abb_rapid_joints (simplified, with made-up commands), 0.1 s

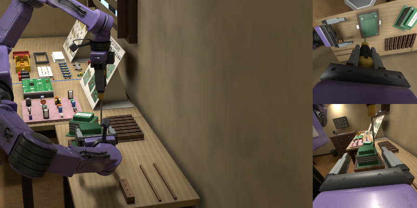R joints 81 76 68 122 22 -52 68, 379 -99 922, 2 100 0, 100 -2 0, 94. L joints 150 5 54 93 -2 -88 62, 420 -22 1059, 0 0 -100, 37 93 0, 32. Torso joints 677. Base. Camera 120 -1618 1591, 28 90 -35, 96 -29 2
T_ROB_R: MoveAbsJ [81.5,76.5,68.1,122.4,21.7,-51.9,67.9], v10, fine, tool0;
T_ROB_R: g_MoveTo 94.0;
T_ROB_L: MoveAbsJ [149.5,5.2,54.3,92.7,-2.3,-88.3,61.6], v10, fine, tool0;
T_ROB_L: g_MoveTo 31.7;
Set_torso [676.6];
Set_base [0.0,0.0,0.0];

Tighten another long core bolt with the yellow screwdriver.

T_ROB_R: MoveAbsJ [81.5,76.6,68.1,122.6,21.6,-51.7,67.9], v10, fine, tool0;
T_ROB_L: MoveAbsJ [157.3,6.5,52.3,93.1,5.9,-93.6,74.7], v400, fine, tool0;
T_ROB_L: g_MoveTo 0.0;
Set_base [0.0,-0.1,0.0];
